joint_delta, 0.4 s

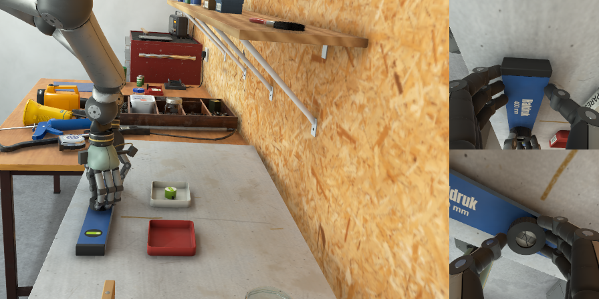R joints 81 49 -123 103 -51 -14 -142, 430 -292 790, 0 0 -100, 21 -98 0, 50, tips 0 -32 144, 23 26 146, 0 35 147, -23 29 146. L joints 67 -5 -107 56 -54 2 -49, 485 -133 771, -10 -28 -96, 94 -35 0, 54, tips 0 37 145, 23 -36 147, 0 -34 147, -23 -29 146. Torso joints 820. Base. Camera 147 -1470 1320, 45 84 -30, 89 -45 8

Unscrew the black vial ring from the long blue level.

R489503516496493498576504t500498500i500502500m500502500r500502500 L500496498497499498501485t500472493i500520495m500519495r500508500 B500500500
